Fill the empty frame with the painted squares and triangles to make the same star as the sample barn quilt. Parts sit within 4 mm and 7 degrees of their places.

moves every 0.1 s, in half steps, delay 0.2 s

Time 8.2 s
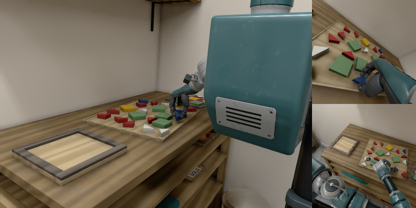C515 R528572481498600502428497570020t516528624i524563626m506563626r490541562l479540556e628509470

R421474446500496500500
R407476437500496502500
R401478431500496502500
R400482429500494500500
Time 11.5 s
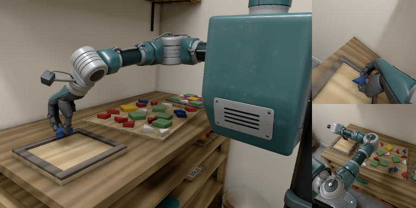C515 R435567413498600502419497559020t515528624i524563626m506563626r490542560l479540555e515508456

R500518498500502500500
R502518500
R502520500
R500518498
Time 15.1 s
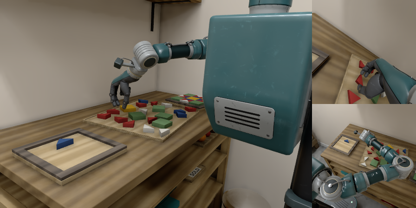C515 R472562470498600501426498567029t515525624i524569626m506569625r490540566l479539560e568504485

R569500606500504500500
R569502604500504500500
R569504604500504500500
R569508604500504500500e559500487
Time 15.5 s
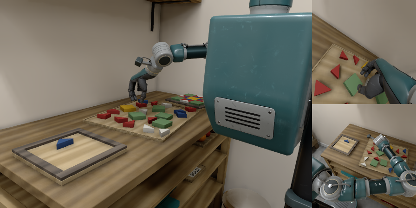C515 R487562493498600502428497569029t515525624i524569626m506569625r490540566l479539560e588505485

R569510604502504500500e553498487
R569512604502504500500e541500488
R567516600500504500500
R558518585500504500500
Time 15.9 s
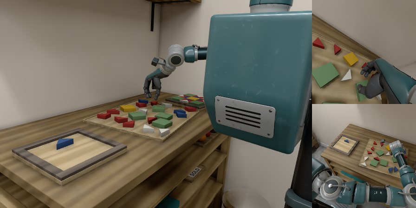C515 R505564519498600502430497571029t515525624i524569626m506569625r490540566l479539560e604506482

R547522566
R530520544502502500500
R517518525
R507510510
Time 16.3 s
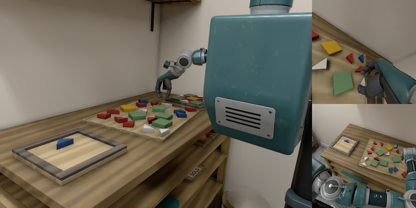C515 R516568535498600501432498573029t515525624i524569626m506569625r490540566l479539560e607507481

hold
hold
hold
hold
hold
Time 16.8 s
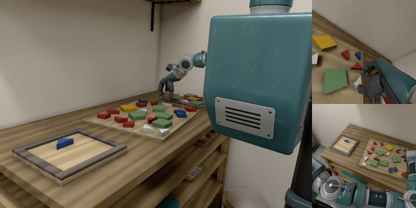C515 R518571539498600502432497573029t515525624i524569626m506569625r490540566l479539560e607508481

R500498494
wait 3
R498508498t500495500i500505500m500505500
R500518498500502500500t500493500i500507500m500507500
R500516498
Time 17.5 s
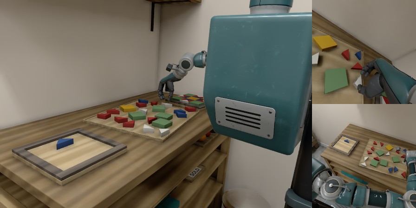C515 R518571539498600502432497573029t515525624i524569626m506569625r490540566l479539560e607508481

R500508498
R500508498
R500514498t500499500
R500514498
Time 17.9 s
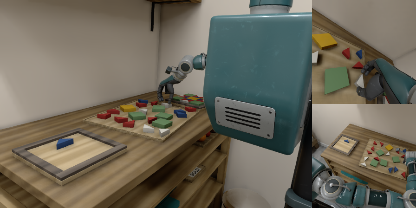C515 R518574539498600502433497574042t515518624i524576626m506576626r490540566l479539560e606509481

R500512496
hold
R500500496
hold
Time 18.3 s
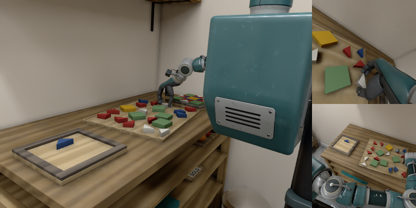C515 R518577539498600502433497574043t515518624i524576626m506576626r490540566l479539560e606510481

hold
Rt500505500i500493499m500494499
Rt500511500i500487499m500488499
Rt500512500i500487500m500488500
Rt500511500i500493500m500490500
Rt500497500i500495500m500503500
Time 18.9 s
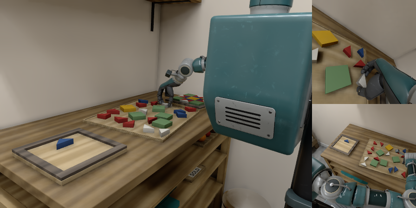C515 R518577539498600502433497574033t515522624i524569625m506570625r490540566l479539560e606510481

Rt500504499i499498499m500498499l500500499
R500492496t500505498r500501498l500500498
R500478496t501508499m500495499r500500497l500500497
R494464492502498500500i500498500
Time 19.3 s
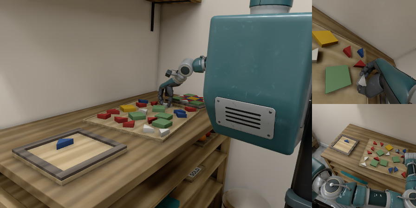C515 R518577539498600502433497574027t515523625i524563626m506568626r490540566l479539559e606510481

R487458479502494500500t500506499r499500497l500501498
R474462461500490500500
R457468438500484498500r500501498l500501499e492488504
R440472417500476498500e482488507
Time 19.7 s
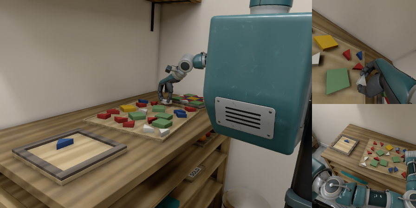C515 R516570536498600503431497572025t515525625i524564626m506567626r490540562l479540556e607508481

R429478400500472500500e476492507
R425482394500470500500e466494508
R425484394500470500500e461494510
R425486394498470500500e449496511
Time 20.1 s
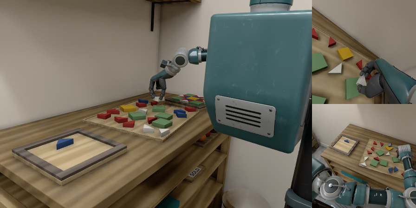C515 R505565521498600502420497561025t515525625i524564626m506567626r490541561l478540555e603506482

R423488394498470500500e443498511
R423490392500470500500e439494509
R423490392500470500500e434492507
R425492392500470500500
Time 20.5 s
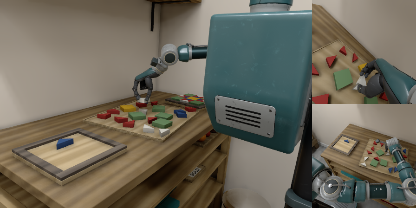C515 R488562499498600501409498541025t515525625i524564626m506567626r490541561l478540555e593505484

R425492394500470500500
R425494392500470502500
R423498392500470502500e410500491
R423500394500470500500e405500485
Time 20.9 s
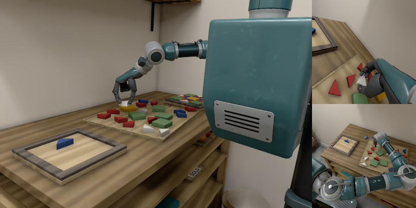C515 R469560473498600501401498517025t515525625i524564626m506567626r490541561l478540555e572504485

R423502394500472500500e405502479
R425506392500472500500e407508473
R425504394500470502500e406504465
R425508394500470502500
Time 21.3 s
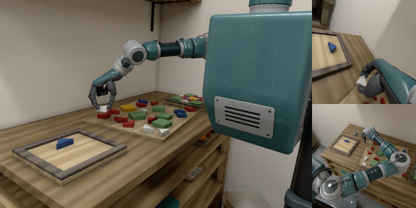C515 R454561453498600501400498497025t515525625i524564626m506567626r490541561l478540555e556504482

R425512394500470500500
R433514402500472500500
R444518417500478500500
R461520440500484502500e450516461
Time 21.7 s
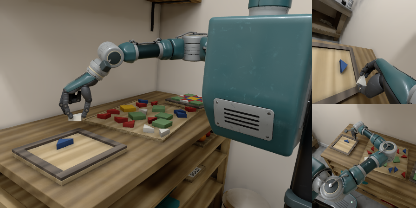C515 R435563428498600500404498472025t515525625i524564626m506567626r490541561l478540555e530507470

R474522461500490502500
R487516481
R496508492498498500500
Rt501505499i499497499
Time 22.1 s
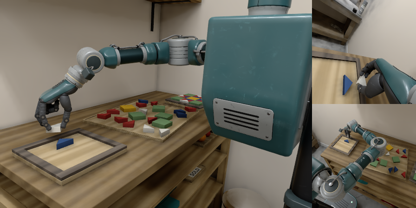C515 R427568417498600500408498462025t515525625i524564626m506567626r490541561l478540555e523510464

R502500498500500502500
hold
hold
R498506498502504500500
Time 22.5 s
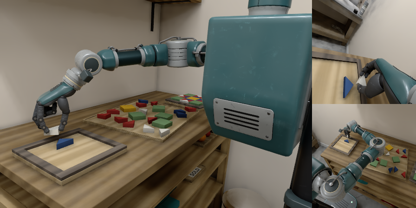C515 R427568417497600499408497461025t515525625i524563626m506567626r490541561l478540555e523511464

R498514498502506500500
R498516496502506500500
R500516496
R502512496
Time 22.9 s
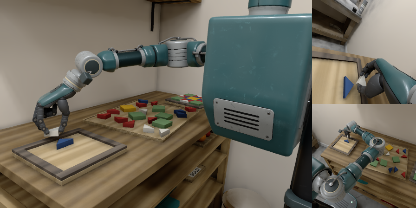C515 R427570417497600500407497464025t515524625i524563626m506566626r490541561l478540555e522511464

R504510496500498500500
R504510496
R502512496
R500512498
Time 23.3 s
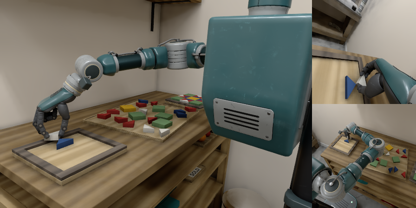C515 R427573416497600500407497464025t515524625i524563626m506566626r490541561l478540555e522513463

R498510500
hold
hold
hold
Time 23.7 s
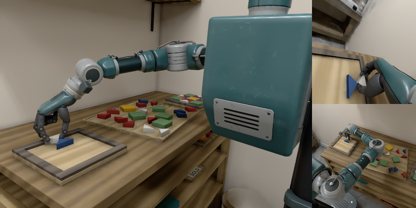C515 R427575417497600500407497464025t515524625i524563626m506566626r490541561l478540555e522514463

R500500500
Rt500504499i499499499m500497499
Rt500501500i500499500m500499500
Rt500499500i500501500m500501500
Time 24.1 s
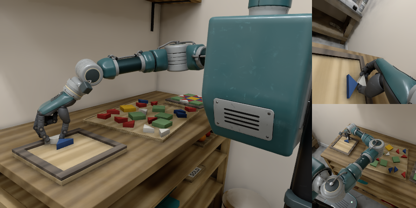C515 R427576417497600500407497464025t515524625i524563625m506566626r490541561l478540555e522514463

Rt500499500i500501500m500502500
Rt500498500i500502500m500502500
Rt500497500i500503500m500503500
Rt500495500i500508500m500506500r500500501l500500501
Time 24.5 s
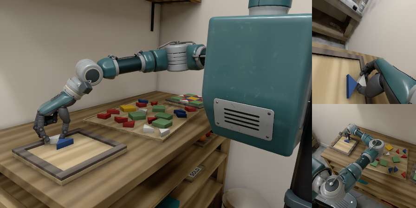C515 R427576417497600500407497464028t515523625i524564625m506568626r490541561l478540555e522514463

Rt500496500i500510500m500504500r500500502l500500502
Rt500500499i499506500r500499503
Rt500502500r500499503l500500502
R500496496r500500502
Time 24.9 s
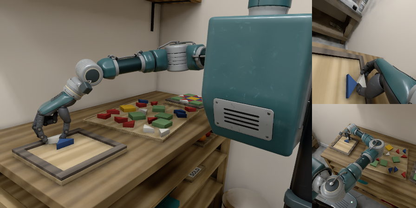C515 R427576417497600500407497464038t515519625i524571625m506573626r490541562l478540556e522514463

R502480496t500501500r500500502
R502462498l501499502
R512452503
R526454509500496500500l500499501e519468519
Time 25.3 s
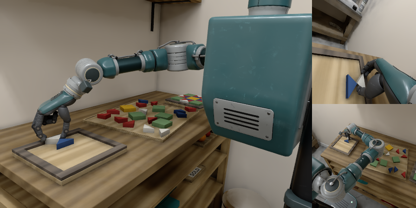C515 R427573417497600500407497464038t515520624i524573625m506573626r490540565l478540558e523512464

R549460525500492500500e542472536
R574468538500490500500
R596476551500488500500
R609486556500484498500
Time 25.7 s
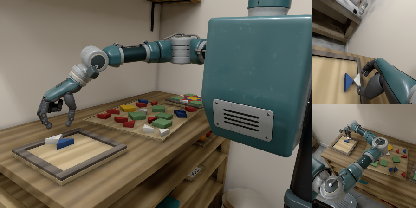C515 R432565420497600500408497461037t515521624i524573625m506573626r490540566l478539560e528507468

R613492558500484498500l501500500e611504552
R613496558498484498500e616506542
R613504558498484498500e619512532
R613510556500484498500e619516522
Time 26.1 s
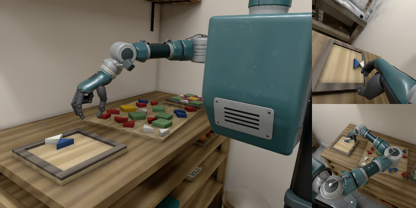C515 R455561432496600500412497452037t515521624i524573625m506573626r490540566l478539560e550507480

R613516556500484498500e620518512
R607524556498484498500e618514504
R592532547498486498500
R570534536500490498500
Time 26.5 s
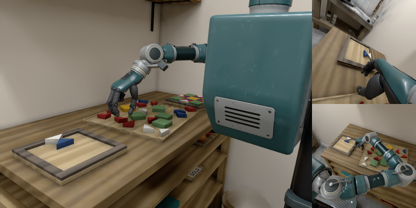C515 R479562444496600499418496442038t515521624i524573625m506573626r491540566l479539560e576510485

R545532520500492498500
R525528511
R510516505
hold
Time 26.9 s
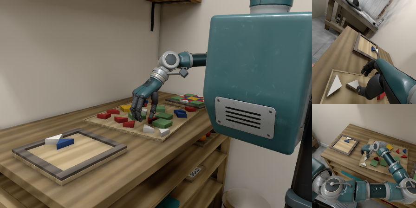C515 R496570452497600498424496435038t515521624i524573625m506573626r491540566l479539560e593513484

hold
R500510496t500502500i500497500m501498499
R502520496t500504500i500498500m500497499l500500499
R502522496500498500500t500502500i500498500m500498500l499500500
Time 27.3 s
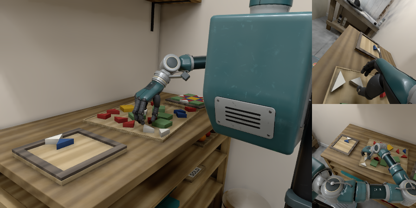C515 R497571453497600498424496435037t515521624i524573625m506573626r491540566l479539560e594514484

R500520498t500503500i500498500m500498500l500500499
R500516496t500499500i500499500m500501500l500500501
R500512496m500501500l501500500
Ri500501500
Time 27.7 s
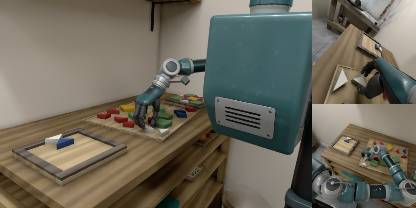C515 R497576453497600498424496435032t515523624i523571625m506570625r491540566l478539559e593515484

hold
hold
Rt500505500i500494500m500494500
Rt500511500i500488500m500489500
Rt500512500i500488500m500488500
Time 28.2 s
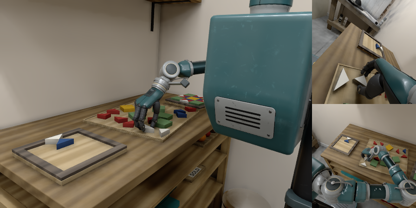C515 R497577453497600498424496435033t515523624i523571625m506571625r491540566l479539559e593516484

Rt500509500i500494500m500495500
Rt500502499i500499499m500499499
Rt500504498i499498499m500499498r500501498l500501498
R500494498m500498498r500500497l500500498
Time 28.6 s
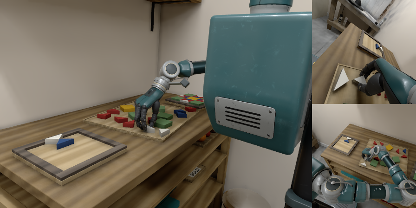C515 R497577453497600498424496435019t515529625i524562626m506563627r491540566l479539559e593516484

R500480498i499498499l500500497
R496464494r499500497l500500498
R489452487
R469448474500496500500e468480506
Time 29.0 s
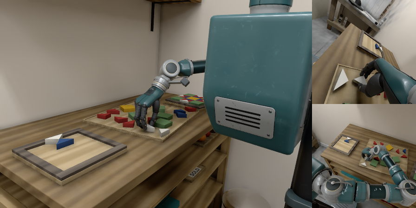C515 R497575453497600498424496435020t515528624i524562626m506563625r491540563l479539557e594515484

R444452457500490500500e435482509
R421462440500486500500e400488505
R404470427502484500500e378494498
R396482421502482500500e366496487
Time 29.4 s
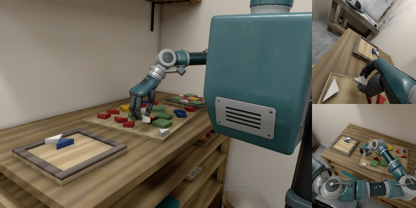C515 R491565448497600497426496432020t515528624i524563625m506563625r490540561l479540556e586512485

R394496416500482500500e365502475
R404512423500484502500e381508468
R423526438500486502500
R448532459500490502500
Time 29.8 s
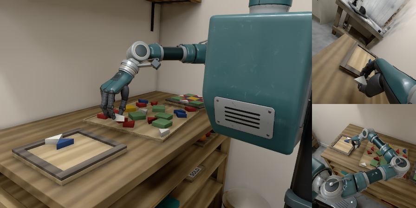C515 R468561432499600497436497423020t515528624i524563625m506563625r490540561l479540556e557511482

R471532476
R487524487
R496512494
hold
